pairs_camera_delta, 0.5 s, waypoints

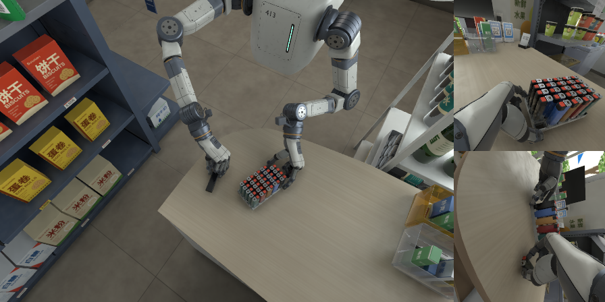R -38 75 889, -16 86 49, 93 29 -22, 10, tips 13 29 125, 15 63 126, 7 44 67, -10 41 60, -22 41 54. L 169 85 878, -54 71 45, -60 -70 39, 52, tips 15 -2 125, 15 -91 126, 6 -45 62, -10 -43 56, -22 -42 51. Camera 833, -2 -47 -88

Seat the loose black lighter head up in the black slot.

R: position x=+1 y=-7 z=-12 rotation rx=+0.2 ry=+0.1 rz=-0.1 grip=-10 thumb thumb_x=+3 thumb_y=+6 thumb_z=-2 index index_x=+1 index_y=-5 index_z=-1 middle middle_x=+0 middle_y=+0 middle_z=+1 ring ring_x=+0 ring_y=+1 ring_z=+0 little little_x=+1 little_y=-1 little_z=+1 | L: position x=+0 y=+0 z=+0 rotation rx=+0.0 ry=+0.0 rz=+0.1 grip=-15 thumb thumb_x=+0 thumb_y=-15 thumb_z=+1 index index_x=+1 index_y=+16 index_z=+0 middle middle_x=+0 middle_y=+1 middle_z=+1 ring ring_x=+0 ring_y=+0 ring_z=+0 little little_x=+1 little_y=+1 little_z=+1
